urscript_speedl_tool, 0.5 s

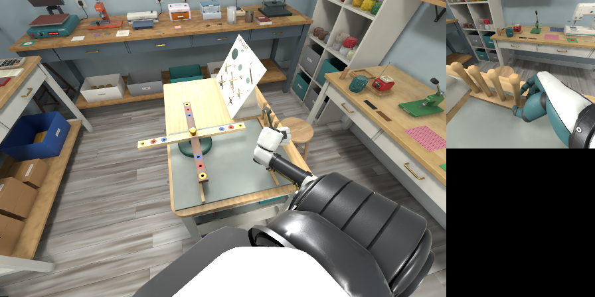R 235 615 570, -14 79 60, 97 0 23, 17, tips 15 25 124, 15 70 125, 6 44 75, -10 40 66, -21 39 60. Base. Head -37 52. Camera 668, 0 78 62, 100 0 0

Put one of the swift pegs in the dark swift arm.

speedl(in_tool([0.000, 0.000, 0.000, 0.00, 0.00, 0.00]), a=5)
rq_move(233)
set_thumb([0.001, 0.013, 0.000])
set_index([0.001, -0.010, 0.000])
set_middle([0.000, 0.000, 0.000])
set_ring([0.000, 0.000, 0.000])
set_little([0.000, 0.000, 0.000])
set_base([0.000, 0.000, 0.000])
set_head([0.00, 0.00])
